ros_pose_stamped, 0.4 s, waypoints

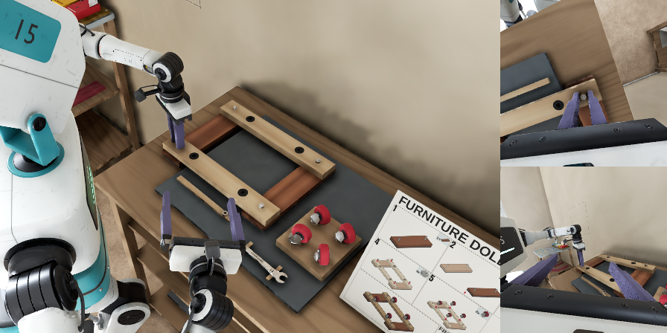R 353 -68 255, 15 99 -7, 94 -16 -29, 128. L 372 332 62, 0 0 -100, -26 97 0, 21. Base. Camera 247 -741 1076, 21 65 -73, 95 -30 1
right_pose: {position: {x: 0.3532, y: -0.0678, z: 0.2549}, orientation: {x: -0.619, y: -0.389, z: -0.445, w: 0.517}}
right_gripper: {position: 0.1280}
left_pose: {position: {x: 0.3721, y: 0.3319, z: 0.0616}, orientation: {x: 0.130, y: -0.991, z: -0.001, w: 0.000}}
left_gripper: {position: 0.0211}
base: {forward: 0.0000, left: 0.0000, turn_left: 0.000}

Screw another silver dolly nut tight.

right_pose: {position: {x: 0.3532, y: -0.0678, z: 0.2548}, orientation: {x: -0.619, y: -0.389, z: -0.445, w: 0.517}}
left_pose: {position: {x: 0.3721, y: 0.3322, z: 0.0616}, orientation: {x: 0.535, y: -0.845, z: -0.002, w: 0.001}}
